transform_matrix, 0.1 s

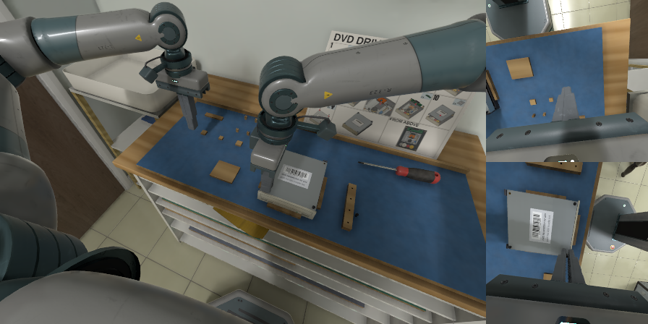R 416 91 76, -1 0 -100, -100 1 1, 6. L 522 362 94, 1 -1 -100, 1 100 -1, 0. Camera 126 33 510, 59 25 -77, 39 -92 0
right matrix: -0.013 -1.000 -0.013 0.416 -1.000 0.013 -0.001 0.091 0.001 0.013 -1.000 0.076; gripper: 0.006
left matrix: -1.000 0.010 0.009 0.522 0.009 1.000 -0.006 0.362 -0.009 -0.006 -1.000 0.094; gripper: 0.000

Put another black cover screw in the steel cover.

right matrix: -0.012 -1.000 -0.012 0.416 -1.000 0.012 0.001 0.091 -0.001 0.012 -1.000 0.074; gripper: 0.000
left matrix: -1.000 0.010 0.009 0.522 0.010 1.000 -0.007 0.362 -0.009 -0.007 -1.000 0.094; gripper: 0.001
